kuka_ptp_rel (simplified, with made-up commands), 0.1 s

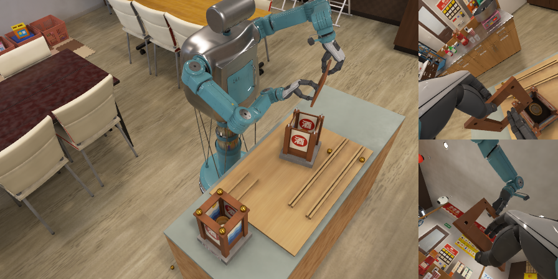R joints 71 6 -106 105 -54 -94 99, 477 92 1156, 95 25 -18, 17 6 98, 45, tips 14 16 124, 21 75 125, 4 76 125. L joints 121 22 -87 82 89 -99 74, 511 103 1281, -20 -6 -98, -94 -26 21, 4, tips 14 -36 124, 18 -55 125, 4 -55 125. Torso joints 380. Base. Camera 971 -1005 2101, -52 45 -73, 73 68 -10

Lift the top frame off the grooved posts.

R: GRIP(46.2)
L: GRIP(0.0)
